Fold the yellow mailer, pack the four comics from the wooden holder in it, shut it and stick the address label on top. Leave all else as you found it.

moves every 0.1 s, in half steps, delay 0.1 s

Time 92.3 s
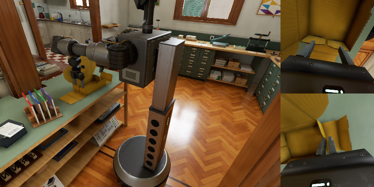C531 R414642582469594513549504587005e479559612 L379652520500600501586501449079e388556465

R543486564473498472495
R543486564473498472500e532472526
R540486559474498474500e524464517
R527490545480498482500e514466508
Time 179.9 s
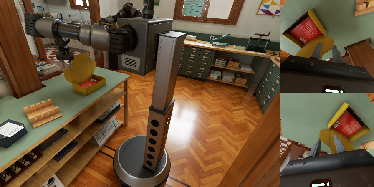C531 R405608588472596497543510410043e477513606 L366608514487596524402492480035e380526438

R469498506515436506500 L473498524496570515500
R471498508515438506500e488510492 L475500524495570517500
R471498508513438506500e486514492 L474498526497572518500
R475500508512442503500e489516495 L477498523498568516500
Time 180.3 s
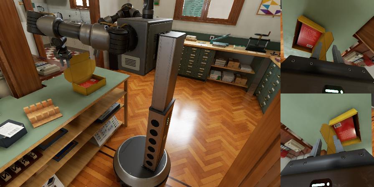C531 R399608589471595494574519436039e474514605 L361608518489596527405482525035e381524442

R480498505510458503500e491514495 L483498516497550510500
R489500503506476502497 L490498508498528506500
hold
L500498500
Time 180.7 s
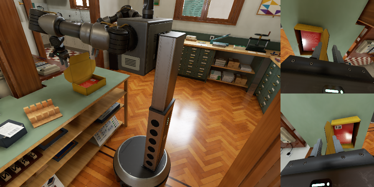C531 R396608590471595492585522453036e473516604 L358608521491595529415478547035e381523444

hold
hold
hold
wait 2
L500500500
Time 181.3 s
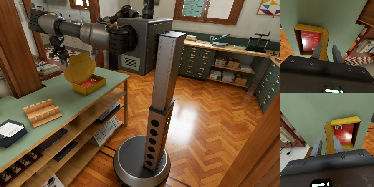C531 R396608590471595492585522453036e473516604 L358608521491595529415478547035e381523444

hold
R500498500
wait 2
R494526498 L499528510
R486552498 L499554518
R482570499 L497570524
R480562499499500502464 L494558521500500500465
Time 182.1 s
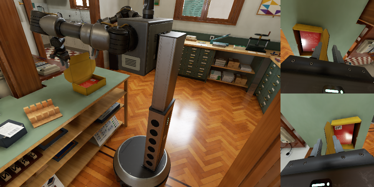C531 R395613589471595492585522453036e470521602 L358614523491595529415478547035e382529448

R488538499 L494536513
R497514497
hold
L503498497
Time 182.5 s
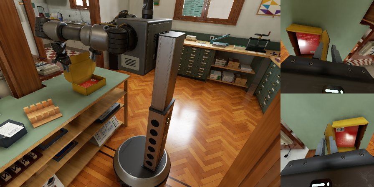C531 R392620589470595492585522453006e469525602 L357620525491595528415478547014e382532450

hold
R502500501 L502500499
R524502488 L525504486
R549502474500504500500 L549504474502496501500
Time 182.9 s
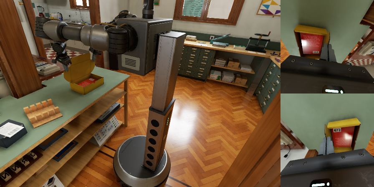C531 R393620589471595492585522453002e469525602 L357620525491595528414478547002e382532449

R552502471497522503500 L553504473504478499500
R537502479493542504500 L538502482508458494500
R518502486488556507500e511510513 L523504492512444493500e496512478
R511506489486560506500e516516517 L518506497512440493500
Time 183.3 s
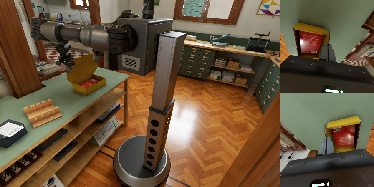C531 R401621585467594495575523438002e474525607 L366621521487595530407478531002e380534443

R510504486486562506500 L517506498512440493500
R511502484488562507500 L519504499513440491500
R509502482488560507500 L520504501512440493500
R507502481488560507500 L520504503512440493500
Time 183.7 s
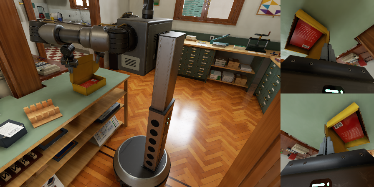C531 R403622582462593501545519413002e476528609 L369622520479593531402481491002e380536442

R505502483486560506500 L519504505512440493500
R503502482486560505500 L519504507513440491500
R501502482486560505500 L518504509512440493500
R501500480488562507500 L518502509512440493500
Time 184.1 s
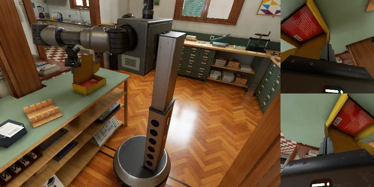C531 R403622579460591509507513401002e474532607 L372623521471591529413487453002e381539446

R500500479488562507500 L518502511512440493500
R497500481488562505500e469506469 L515502513512440493500
R493500481486560505500e468508464 L513502514512440493500
R495502482490558508500e470508467 L513504514514442495500e515490552
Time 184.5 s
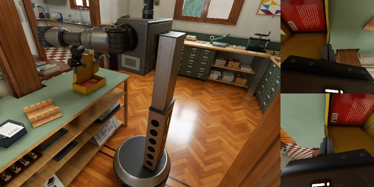C531 R403623576461591518468505406002e468533602 L375623524465591523437496422002e383541453

R508512479497544520500e481522478 L521514506520456510500e515490542
R523522477507528533500 L531524494522472525500e512492539
R536536477519512545500 L538538483526486540500e516526540
R542540476523504546500 L541542478527494545500e524542554
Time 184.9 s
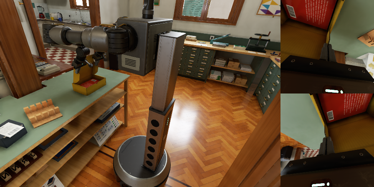C531 R405625572453583529444497417002e465539598 L379625524451584524460503408002e386541461

R532530482517500530500 L531532484519500530500e521534543
R515514490507500512500 Le510512524
hold
hold
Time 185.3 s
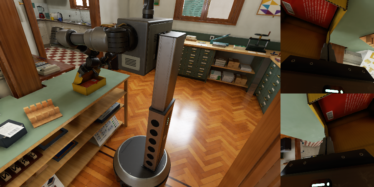C531 R410630569439570537444495417002e463545595 L383630522436570532460506409002e389545467

L502504499
hold
hold
R501502498499500498522
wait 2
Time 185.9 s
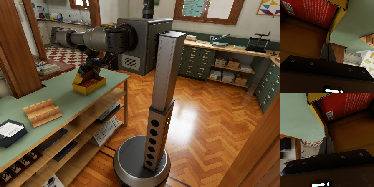C531 R410630569439570536444495417015e463545594 L383630522436570532460506409002e389545467

hold
R500500500500500500500
hold
R511486497496500501500
R530464490486500498500e507454519
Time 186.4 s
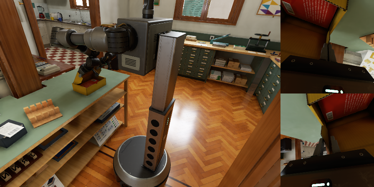C531 R410629569439571536444494417024e463545595 L383630522436570532460506409002e389545467

R539454492470502496503e538438552
R536464506450502492500e591452600
R524474519434504490505e640484630
R518478526426502490500e658506627
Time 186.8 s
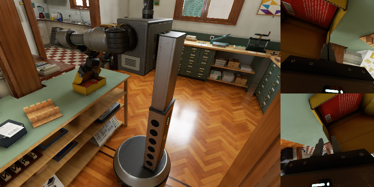C531 R417623569443581517442475423029e476537610 L383630522436570533460506409002e389546468

R514472525425502492500e650512604
R514474523425502494500e640520580
R513470522425502494504
R511468526423502493500
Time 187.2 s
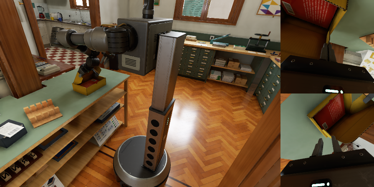C531 R419618573448582479438446443033e501540625 L383630522436570532460506409002e389546467

R513466528423502493500
R515466529425504492500
R513468527425504492503
R509470521425502492500
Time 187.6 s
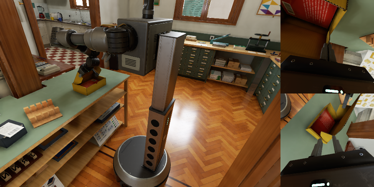C531 R422612578451566443434429475036e515545630 L383630522436570532460506409002e389545467

R499480510425502492500
R485490494425502492500
R474502480426504490500
R466508472426504490500
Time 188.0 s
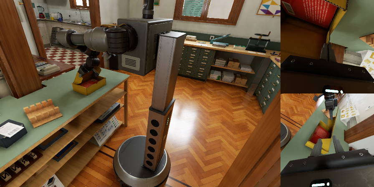C531 R420609578453535419429430511036e515558628 L384630522436570532460506409002e389545467

R465510470432504491500
R464510465438504493500
R464506459454502495500
R462504448474502497500
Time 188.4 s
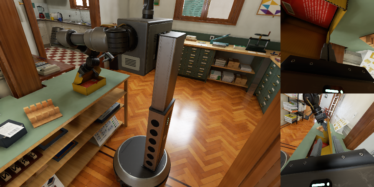C531 R414611572452504412426444538036e510576620 L384630522436570532460506409002e389545467

R470500452490502499464
R483500470
hold
R500500500
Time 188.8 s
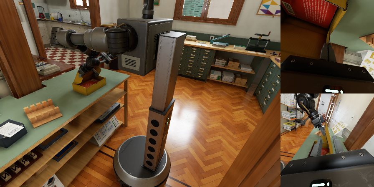C531 R410611566451500413427446541036e507579617 L384630522436570532460506409002e389545467

hold
hold
hold
hold
